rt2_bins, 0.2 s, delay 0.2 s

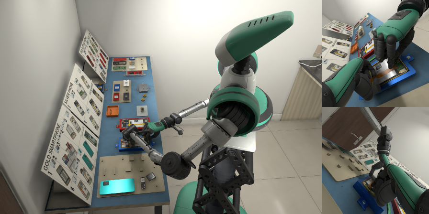R 432 39 883, 53 44 -73, 47 56 68, 0, tips 21 44 80, 17 47 124, 6 44 74, -10 40 66, -22 39 59. L 489 67 868, 2 0 -100, -41 91 -1, 0, tips 18 -35 106, 19 -56 108, 6 -43 69, -10 -41 62, -21 -40 56. Base. Camera 88 1031 1941, 19 -76 -62, -97 -26 2

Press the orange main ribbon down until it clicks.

0 128 128 128 128 128 128 255 128 128 128 128 129 128 128 128 128 128 128 128 128 128 128 128 128 128 128 128 128 254 128 128 128 128 128 128 128 128 128 128 128 128 128 128 128 128 128 128
